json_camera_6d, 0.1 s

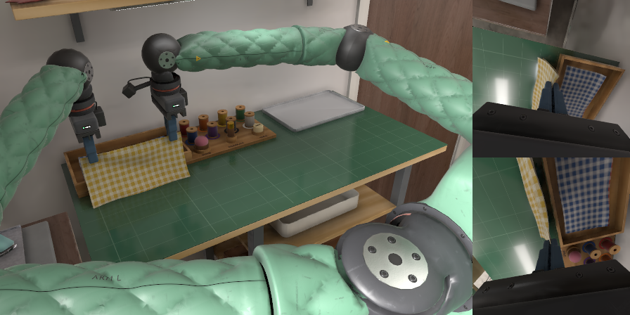R -161 -57 988, 1 82 57, -48 -50 72, 2. L -333 -3 912, 1 82 57, -48 -50 72, 2. Base. Camera 574, -4 -85 -52
{"right": {"position": [-0.161, -0.057, 0.988], "rotation": [-0.876, 0.283, -0.390, -0.482, -0.495, 0.723], "gripper": 0.002}, "left": {"position": [-0.333, -0.003, 0.912], "rotation": [-0.880, 0.278, -0.386, -0.475, -0.499, 0.724], "gripper": 0.002}, "base": [0.000, 0.000, 0.000]}

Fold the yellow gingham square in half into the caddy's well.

{"right": {"position": [-0.171, -0.061, 1.007], "rotation": [-0.874, 0.280, -0.397, -0.486, -0.513, 0.707], "gripper": 0.000}, "left": {"position": [-0.343, -0.006, 0.931], "rotation": [-0.880, 0.276, -0.387, -0.475, -0.518, 0.711], "gripper": 0.000}, "base": [0.000, 0.000, 0.000]}
